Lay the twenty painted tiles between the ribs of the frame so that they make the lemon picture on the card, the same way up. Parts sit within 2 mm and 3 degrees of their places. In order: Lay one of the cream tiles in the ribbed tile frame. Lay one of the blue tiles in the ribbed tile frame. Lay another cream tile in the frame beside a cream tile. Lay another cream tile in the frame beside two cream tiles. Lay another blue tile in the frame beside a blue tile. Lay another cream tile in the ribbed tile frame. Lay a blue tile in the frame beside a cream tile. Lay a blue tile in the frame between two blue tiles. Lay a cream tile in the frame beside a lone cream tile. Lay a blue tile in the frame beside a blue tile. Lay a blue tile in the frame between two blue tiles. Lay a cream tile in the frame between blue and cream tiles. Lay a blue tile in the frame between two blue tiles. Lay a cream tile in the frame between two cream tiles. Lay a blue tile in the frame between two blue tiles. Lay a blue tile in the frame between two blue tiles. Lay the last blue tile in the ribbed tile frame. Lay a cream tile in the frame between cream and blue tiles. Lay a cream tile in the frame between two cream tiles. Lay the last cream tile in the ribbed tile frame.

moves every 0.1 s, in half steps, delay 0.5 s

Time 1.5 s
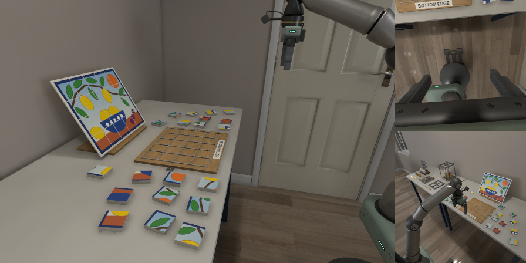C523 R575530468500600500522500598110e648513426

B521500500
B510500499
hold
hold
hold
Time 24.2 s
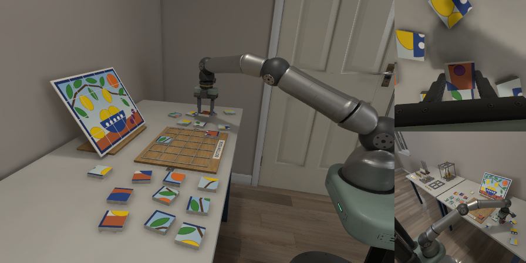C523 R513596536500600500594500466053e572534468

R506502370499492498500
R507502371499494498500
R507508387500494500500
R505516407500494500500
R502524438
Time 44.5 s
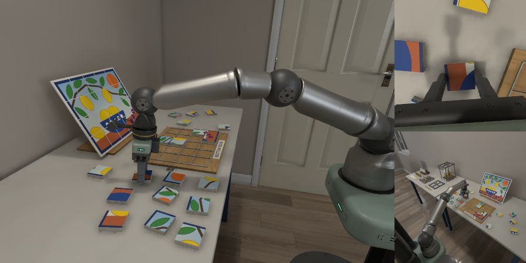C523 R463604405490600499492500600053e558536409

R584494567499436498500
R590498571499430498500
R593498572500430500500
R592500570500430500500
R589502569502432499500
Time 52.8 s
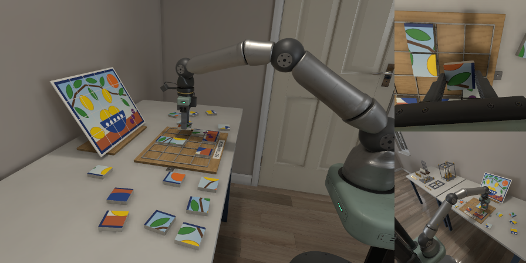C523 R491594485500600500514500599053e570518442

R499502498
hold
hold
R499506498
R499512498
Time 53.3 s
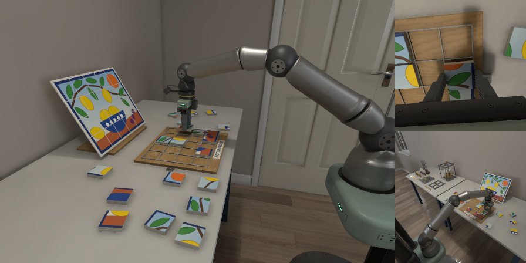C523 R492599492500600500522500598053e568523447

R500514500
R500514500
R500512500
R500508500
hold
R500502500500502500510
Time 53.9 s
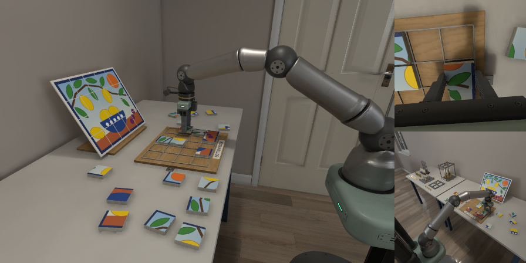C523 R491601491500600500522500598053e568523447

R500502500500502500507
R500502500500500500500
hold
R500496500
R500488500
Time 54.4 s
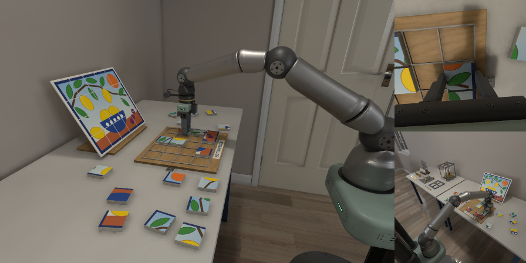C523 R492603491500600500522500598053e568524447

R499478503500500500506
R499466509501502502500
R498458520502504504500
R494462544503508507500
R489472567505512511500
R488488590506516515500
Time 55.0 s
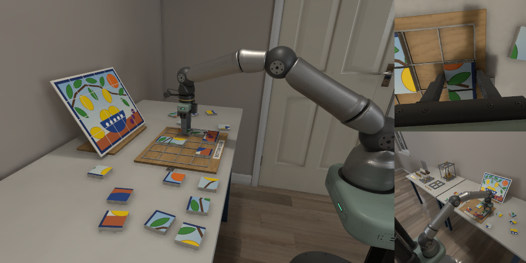C523 R492602491500600500522500597060e568523447

R487500599507518517500
R487510594505516517500
R487518579504514516500
R492524553502510510500
R495526530502506506500
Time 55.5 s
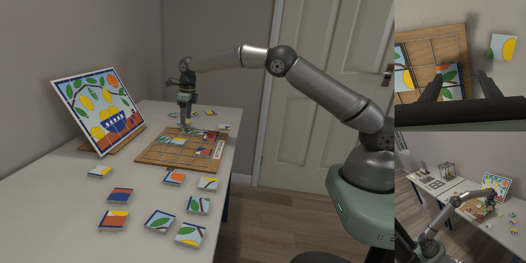C523 R490593501495600502528499596066e569523451

R498520512
R499514503
hold
hold
hold
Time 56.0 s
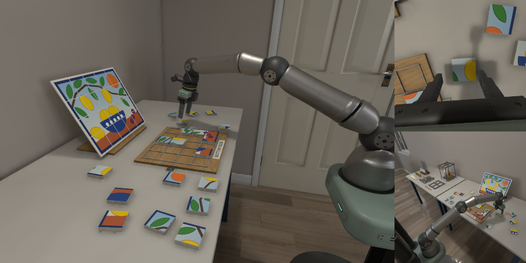C523 R487596523482598508541500591066e570533464

hold
R500514500
R500528500
R500530500
R502522499
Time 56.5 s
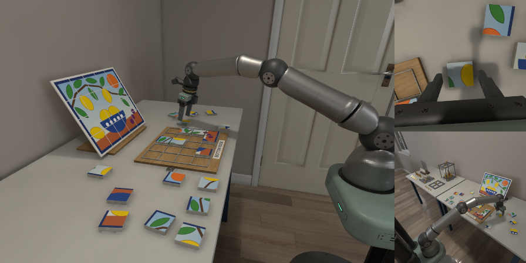C523 R487599524481598509542500591066e569534464

R500512500
R500506500500500500474
R500502500
hold
hold
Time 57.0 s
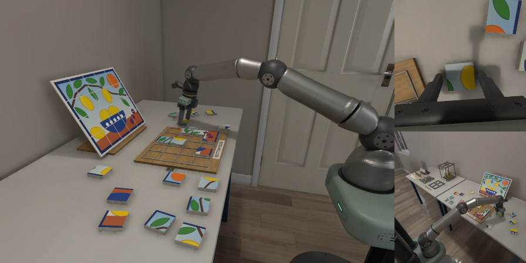C523 R487604524481598509542500591066e569535464

R500498500
R500488500
R502474499
R508458499500506500500
R520448496500518500500
R541454489500536500500e515436459
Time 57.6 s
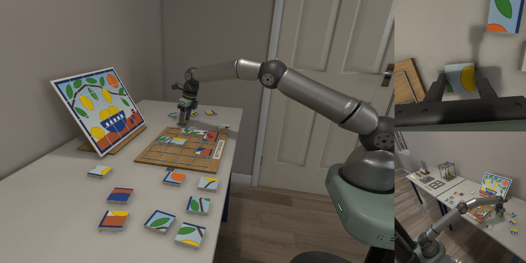C523 R487605524481598509542500591053e569535464

R561468485500554500500e519426442
R569494484500562500500
R567518485500560500500
R549534488500544500500
R529538492499524498500
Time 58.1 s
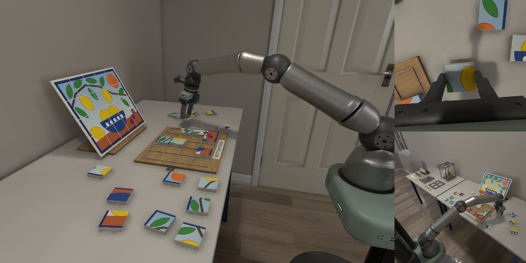C523 R490596524482598511551500586053e570530462

R512530497499510498500
R504518500
hold
R498502501
R498500501
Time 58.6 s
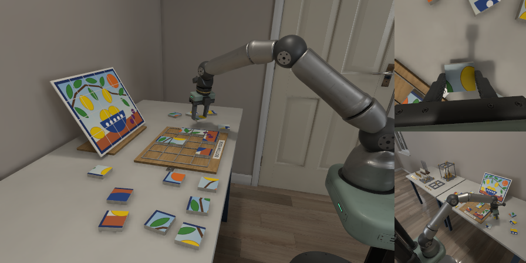C523 R506598520489598518585500552053e574515449

hold
hold
hold
R500506500
R500514500
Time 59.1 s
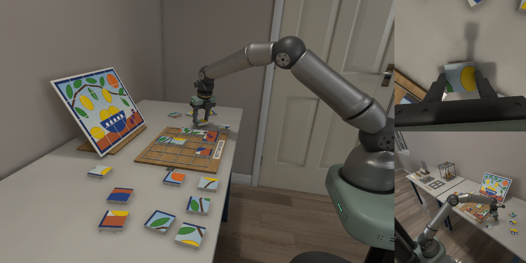C523 R507602520490598518586500550053e574516448

R500516500
R500512500
R500508500
R500504500500500500510
R500502500500500500507
R500500500
R500492500
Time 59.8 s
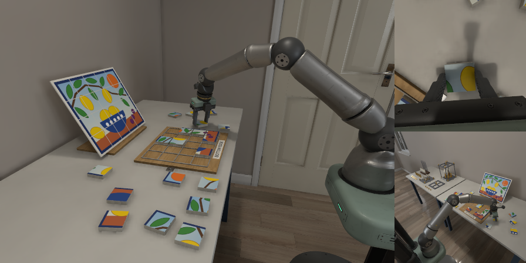C523 R507604520490598518586500550053e573517449

R500482500500500500506
R500472500499494498500
R500466500500484496500
R499470498500466494500
R498478496498448490500
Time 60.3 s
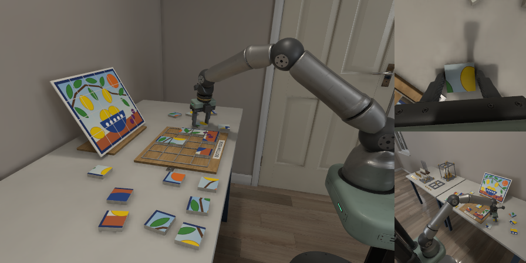C523 R507605520490598518586500550060e573517449

R499490498498430486500
R499498498498420484500
R499502498496416484500
R500502500494414485500
R502502499495414487500
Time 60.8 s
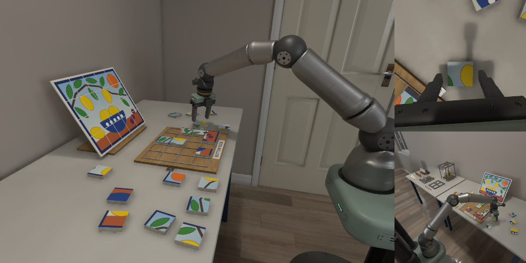C523 R507598520490598516579498562066e575515450

R502504499494416490500
R502506499492424492500
R501508502493438494500
R501508502497458497500
R500508500497476499500
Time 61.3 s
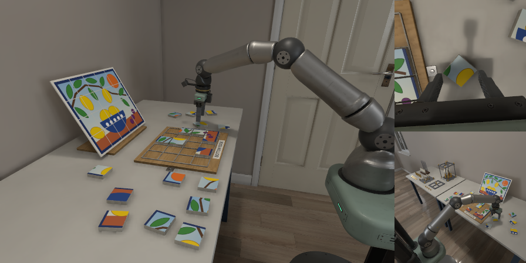C523 R507597519495600507515493599066e577518458

R500504500
R500502500500498500500
R500502500
hold
hold
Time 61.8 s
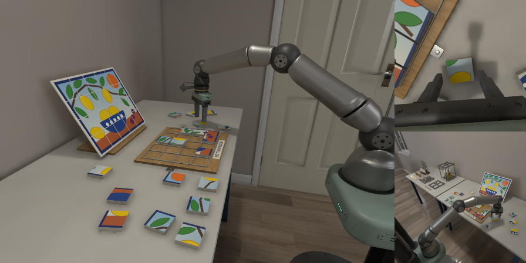C523 R507599519500600500454499589066e577522465

hold
R500512500
R500526500e492508497
R500528500
R500522500
R500512500
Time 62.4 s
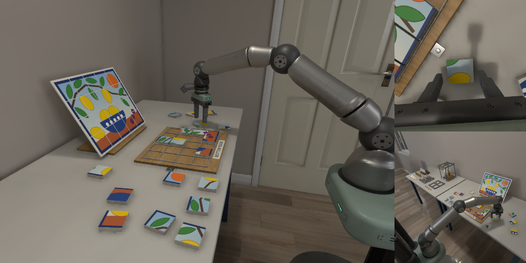C523 R507599519500600500450500586066e577522465

R500506500500500500474
hold
hold
hold
R498498501
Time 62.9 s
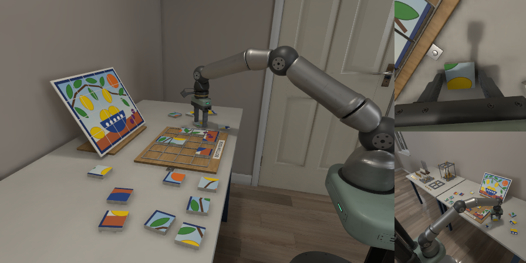C523 R507605519500600500450500586066e576524465

R498488501
R499472498500502500500
R499456492500508500500
R494448481500516500500
R486454460500536500500
R478466442500556500500
R472482423499572498500
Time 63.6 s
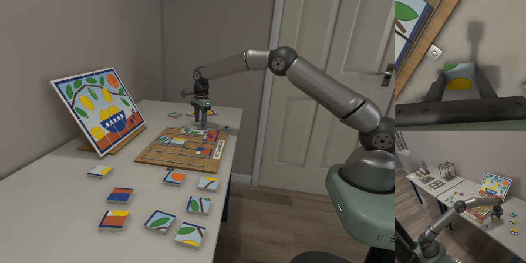C523 R507604519500600500450500586053e576524465

R469494411500582500500
R467500405500588500500
R467500405500590500500
R465500406500590500500
R465500406500590500500
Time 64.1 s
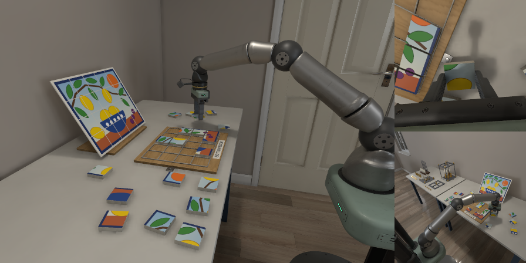C523 R504593511500600500475500597053e576519459

R467500405498590501500
R467500405498590501500e483508433
R465500406500590500500
R465502406500588500500
R472508418500580500500
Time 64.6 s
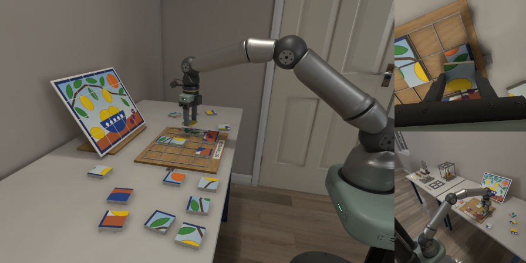C523 R495592486500600500554500584053e572515442

R477518434500566500500
R483524455500544500500
R492526475500524500500
R496518491498512501500
R498510496
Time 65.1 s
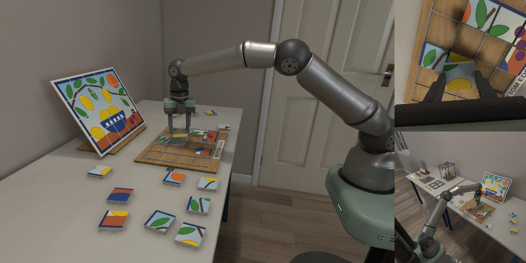C523 R486592460500600500599500515053e567518424

R500506500
R500502500
hold
hold
hold
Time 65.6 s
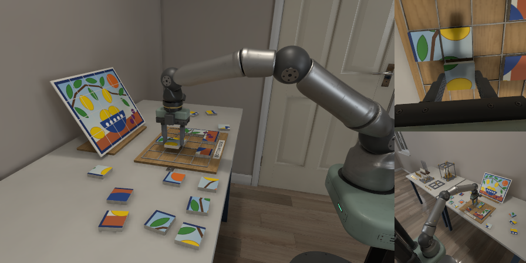C523 R482598449500600500598500478053e565522418

R500506500
R500512500
R500516500
R501514502
R501510502
R500508500
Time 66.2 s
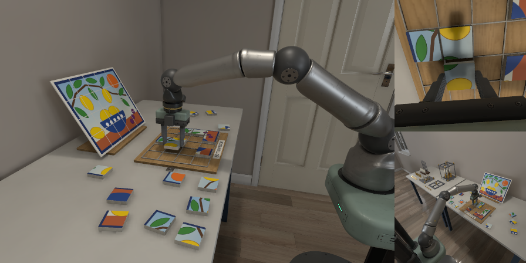C523 R482599449500600500598500478053e565522418

hold
R500502500502500499510
R500500500500500500507
hold
hold
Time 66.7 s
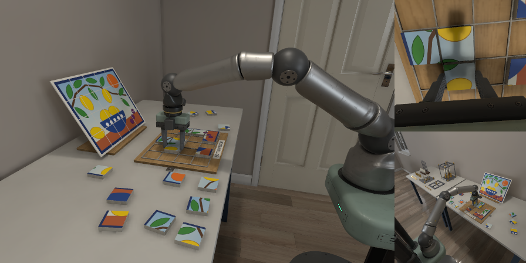C523 R482602449500600499598500478053e564523418

R500498500
R500490500
R499478498501500502506
R498464490501494502500
R495456478501486502500
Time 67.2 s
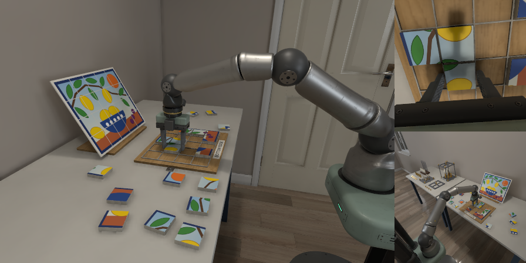C523 R482603449500600500598500478060e564524417

R484460452500474506500
R477468425502460510500
R470482402505446513500
R466492386506436515500
R463496381509434516500
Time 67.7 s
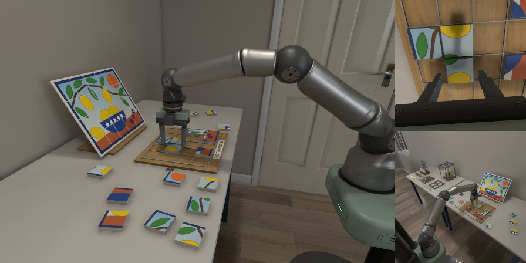C523 R482597447499600500598501481066e565522417

R463496381511434515500
R461496380512434514500
R461498380513434516500
R463500379515436515500
R463500379518436516500e493532447
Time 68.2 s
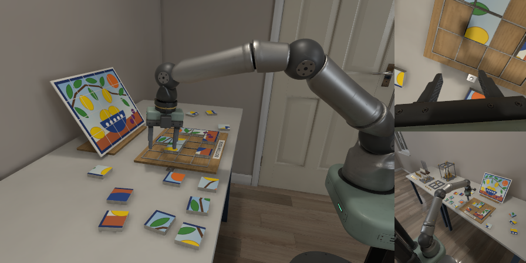C523 R474591423488599501595511528066e569517409

R460506378521436515500e488546446
R463506379521438515500
R466514393521446513500
R474522411517456510500
R481530439512470508500
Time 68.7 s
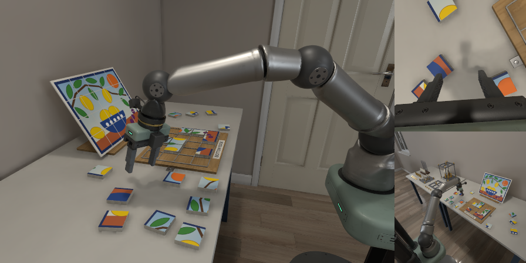C523 R464590390473596502558515580066e569521398

R489528468507484506500
R496520486
R498514496
hold
hold
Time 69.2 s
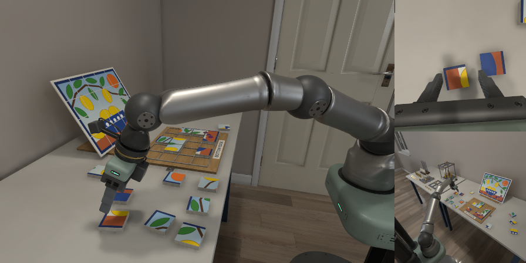C523 R455594361461592503510502599066e565536386

hold
hold
hold
R503504501500496500500
R505508502500494500500
